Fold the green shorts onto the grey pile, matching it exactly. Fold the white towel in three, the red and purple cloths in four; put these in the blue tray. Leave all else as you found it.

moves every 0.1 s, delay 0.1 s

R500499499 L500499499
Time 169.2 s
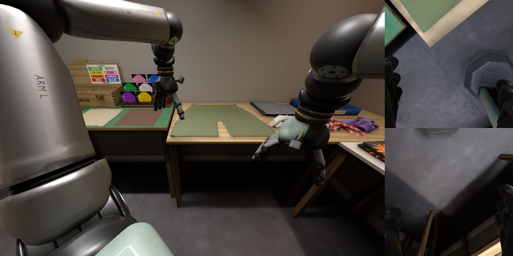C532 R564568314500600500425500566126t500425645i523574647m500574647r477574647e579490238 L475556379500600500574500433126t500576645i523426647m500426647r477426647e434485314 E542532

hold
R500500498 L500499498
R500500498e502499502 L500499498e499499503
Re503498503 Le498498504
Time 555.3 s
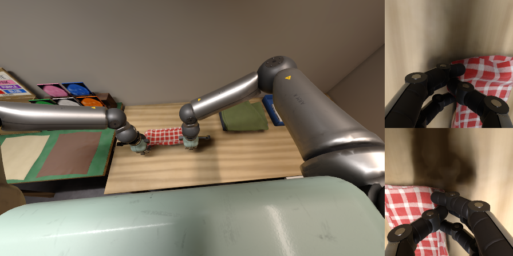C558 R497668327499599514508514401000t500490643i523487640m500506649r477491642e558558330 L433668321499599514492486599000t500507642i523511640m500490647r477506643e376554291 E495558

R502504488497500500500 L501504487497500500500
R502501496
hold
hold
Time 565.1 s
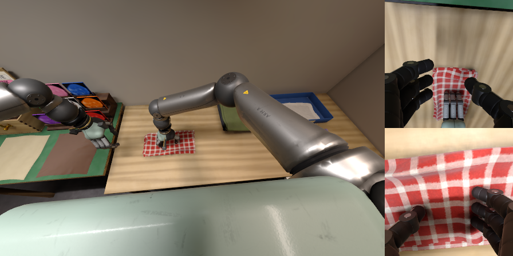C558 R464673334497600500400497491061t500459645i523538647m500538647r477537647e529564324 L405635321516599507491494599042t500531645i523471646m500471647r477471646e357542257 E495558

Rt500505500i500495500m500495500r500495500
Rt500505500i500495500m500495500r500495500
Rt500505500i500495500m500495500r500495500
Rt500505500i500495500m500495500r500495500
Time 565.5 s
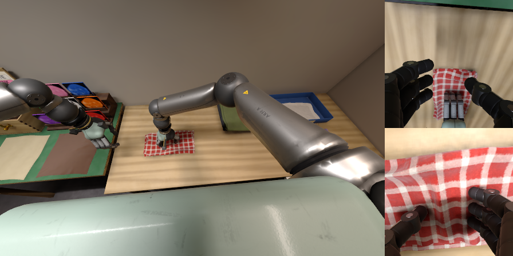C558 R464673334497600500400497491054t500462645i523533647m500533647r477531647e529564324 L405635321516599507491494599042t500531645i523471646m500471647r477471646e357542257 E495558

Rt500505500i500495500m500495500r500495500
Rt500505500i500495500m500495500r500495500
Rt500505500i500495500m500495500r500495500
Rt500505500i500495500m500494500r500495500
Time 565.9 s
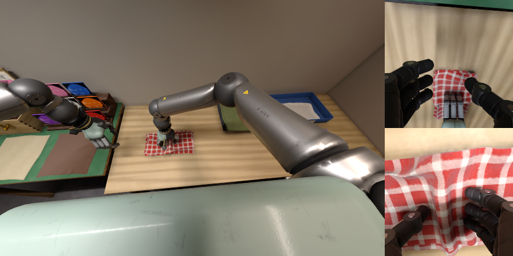C558 R464673334497600500400497491046t500465645i523529647m500528647r477526647e529564324 L405635321516599507491494599042t500531645i523471646m500471647r477471646e357542257 E495558

Rt500505500i500495500m500494500r500495500
Rt500505500i500495500m500495500r500495500
Rt500505500i500495500m500494500r500495500
Rt500505500i500495500m500494500r500495500
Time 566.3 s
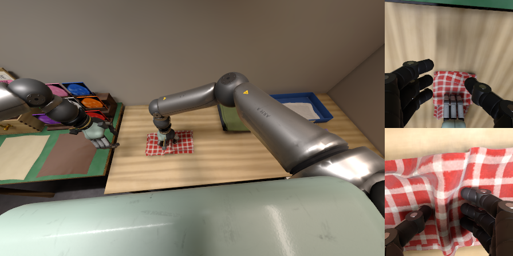C558 R464673334497600501400497491037t500468645i523523646m500522647r477521647e529564324 L405635321516599507491494599042t500531645i523471646m500471647r477471646e357542257 E495558

Rt500505500i500495500m500495500r500495500
Rt500505500i500495500m500494500r500495500
R502502498t500505500i500495500m500494500r500495500
Rt500505500i500495500m500494500r500495500
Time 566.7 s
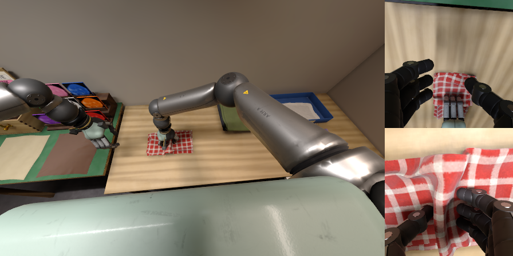C558 R464673334497600501400497491027t500472645i523518646m500516647r477515647e529564324 L405635321516599507491494599042t500531645i523471646m500471647r477471646e357542257 E495558

Rt500505500i500496500m500494500r500495500
Rt500505500i500496500m500494500r500495500
Rt500505500i500496500m500494500r500495500
Rt500505500i500496500m500494500r500495500
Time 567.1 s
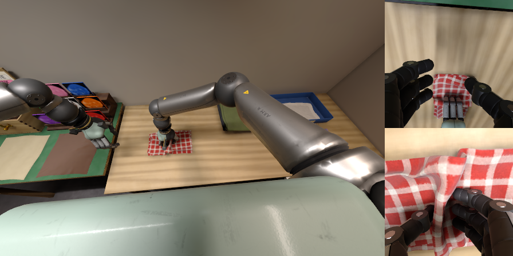C558 R464673334497600501400497491016t500476645i523513646m500510647r477509647e529564324 L405635321516599507491494599042t500531645i523471646m500471647r477471646e357542257 E495558

Rt500505500i500496500m500494500r500495500
Rt500505500i500496500m500494500r500495500
Rt500505500i500496501m500494500r500495500
Rt500505500i500496501m500494500r500495500
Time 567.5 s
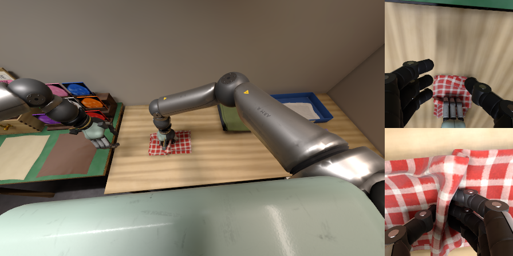C558 R464673334497600501400497491006t500481645i523508646m500505647r477504647e529564324 L405635321516599507491494599042t500531645i523471646m500471647r477471646e357542257 E495558

Rt500506500i500495500
Rt500506500i500494500m500499500
Rt500502499i500494500m500500499
Rt500509496i500497498m500494497r500496498
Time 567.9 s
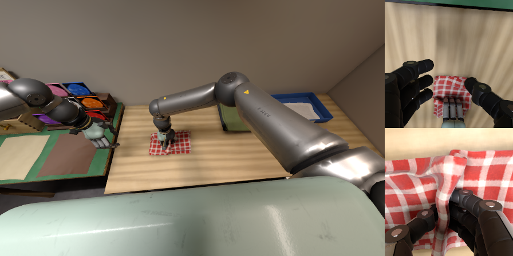C558 R464673334497600501400497491004t500482646i523503647m500504648r477502647e529564324 L405635321516599507491494599042t500531645i523471646m500471647r477471646e357542257 E495558

R502502499t500519492i500493496m500488495r500490496
Rt500527486i500489493m500483492r500486492
Rt500527486i500489494m500482492r500486493
R502502499
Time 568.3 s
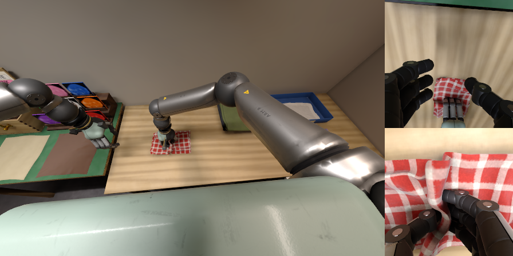C558 R464673334497600500400497491001t500486645i523496643m500504647r477494644e529564324 L405635321516599507491494599042t500531645i523471646m500471647r477471646e357542257 E495558

Rr500492496
hold
Ri500496498
Rr500497498
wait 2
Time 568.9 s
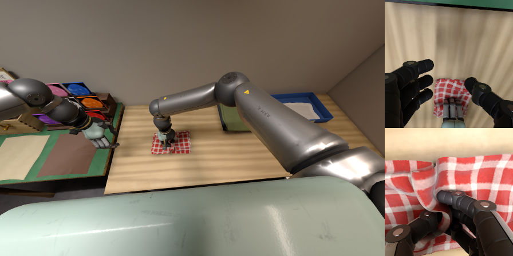C558 R464673334497600500400497491000t500486644i523494642m500504647r477490642e529564324 L405635321516599507491494599042t500531645i523471646m500471647r477471646e357542257 E495558

hold
hold
R501502499
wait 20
R501494499
R501489499500501499500
R501485499m500480490
R500483499499500499500i500496498
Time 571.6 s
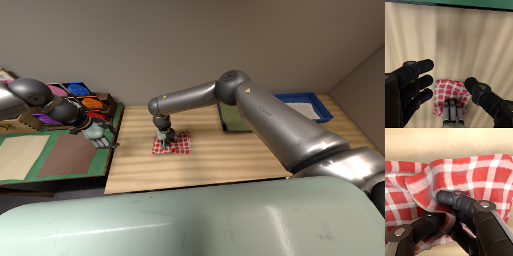C558 R464669334498600500400498492000t500490643i523494642m500507649r477489641e530561325 L405635321516599507491495599042t500531645i523471646m500471647r477471646e357542256 E495558

R501483500499500498500
R501483499
R501481499
R502480500
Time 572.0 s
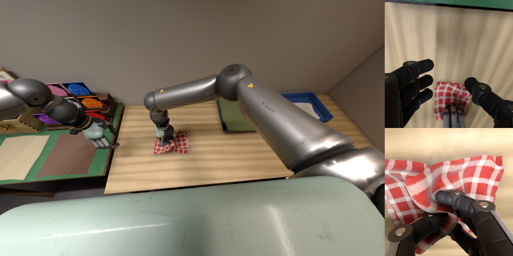C558 R464662334500600500400500492000t500491643i523493642m500508649r477489641e530557325 L405635321516598507491494599042t500531645i523471646m500471647r477471646e357542256 E495558

R502480500
R502480499
R501479499
R501479500
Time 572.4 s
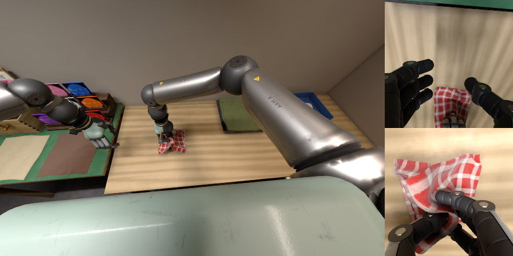C558 R464653334500600500400500491000t500492642i523493642m500508649r477489641e532552326 L405635321516599507491494599042t500531645i523471646m500471647r477471646e357542256 E495558

R501479500e499485501
R502479500e499479499
R504478500e501476500
R506477500e503479500
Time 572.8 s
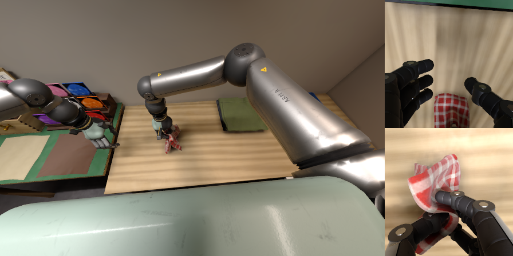C558 R465644335500600500400500492000t500492642i523493641m500508649r477489641e533543327 L405635321516599507491495599042t500531645i523471646m500471647r477471646e357542256 E495558

R506476500e504483500
R506476501e504480499
R507477501e504477498
R506478500e504480498
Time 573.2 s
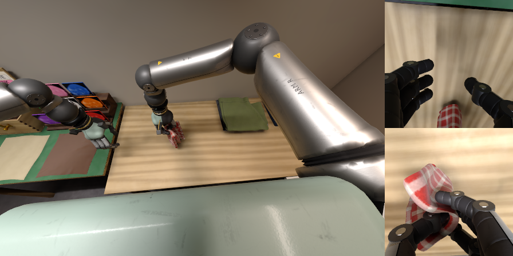C558 R467634335500600500400500491000t500492642i523492641m500508649r477489641e535534326 L405635321516599507491495599042t500531645i523471646m500471647r477471646e357542256 E495558

R504486499
hold
R502499500
hold
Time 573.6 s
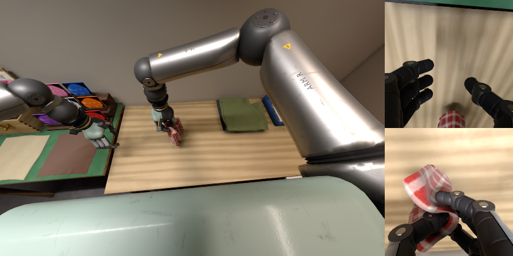C558 R468631335500600500400500491000t500492642i523492641m500508649r477489641e536531326 L405635321516599507491494599042t500531645i523471646m500471647r477471646e357542256 E495558

hold
hold
hold
hold
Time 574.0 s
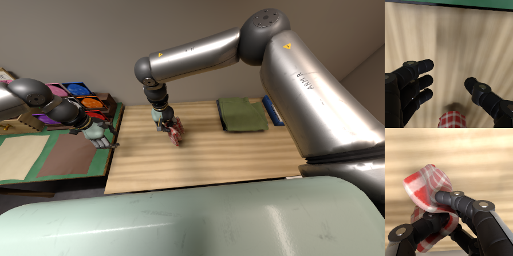C558 R468631335500600500400500491000t500492642i523492641m500508649r477489641e537531326 L405635321516599507491494599042t500531645i523471646m500471647r477471646e357542256 E495558

hold
hold
hold
hold
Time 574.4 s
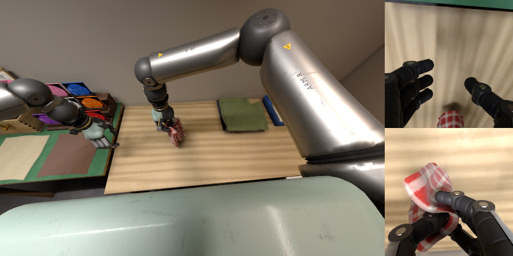C558 R468631335500600500400500491000t500492642i523492641m500508649r477489641e537532326 L405635321516599507491494599042t500531645i523471646m500471647r477471646e357542256 E495558

hold
hold
hold
hold
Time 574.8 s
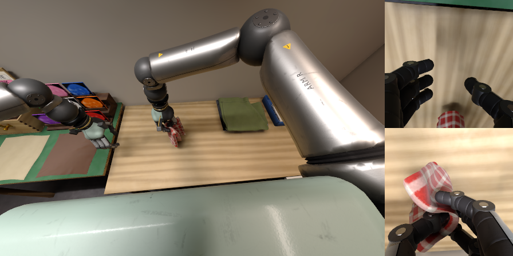C558 R468631335500600500400500491000t500492642i523492641m500508649r477489641e537532326 L405635321516599507491494599042t500531645i523471646m500471647r477471646e357542256 E495558

hold
hold
hold
hold
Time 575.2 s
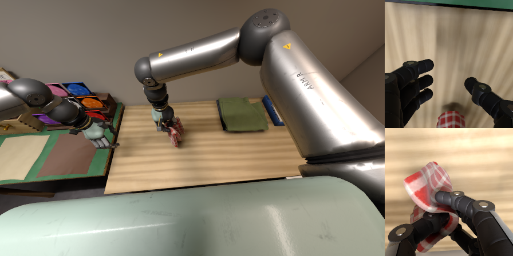C558 R468631335500600500400500491000t500492642i523492641m500508649r477489641e536532326 L405635321516599507491494599042t500531645i523471646m500471647r477471646e357542256 E495558

hold
Rt500508497i500510504m500498498r500508502
Rt500521487m500495497
Ri500510503r500509502
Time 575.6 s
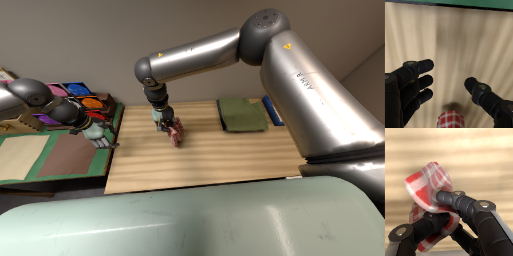C558 R468631335500600500400500491000t500496641i523498644m500512650r477493642e536532326 L405635321516599507491494599042t500531645i523471646m500471647r477471646e357542256 E495558

Ri500510502r500510503
Ri500508502r500511504
Rm500487495r500511503
hold
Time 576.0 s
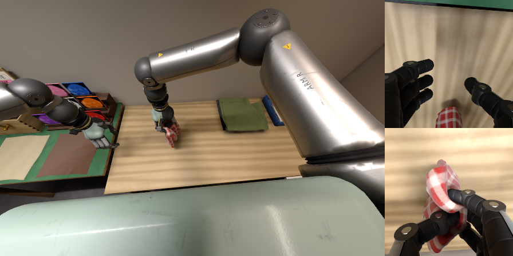C558 R468631335500600500400500491000t500505635i523508646m500517651r477505645e536532326 L405635321516599507491494599042t500531645i523471646m500471647r477471646e357542256 E495558

Rr500505501
hold
Rm500485495
hold
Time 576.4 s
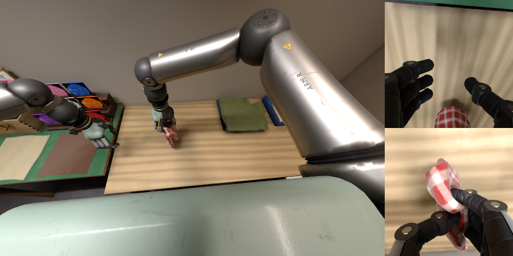C558 R468631335500600500400500491000t500505635i523509647m500517650r477509646e536532326 L405635321516599507491494599042t500531645i523471646m500471647r477471646e357542256 E495558

hold
hold
hold
hold
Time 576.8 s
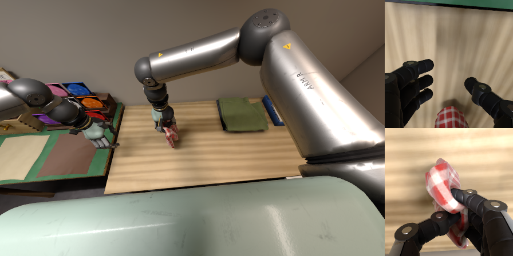C558 R468631335500600500400500491000t500505635i523509647m500517650r477509646e536532326 L405635321516599507491494599042t500531645i523471646m500471647r477471646e357542256 E495558

hold
hold
hold
hold
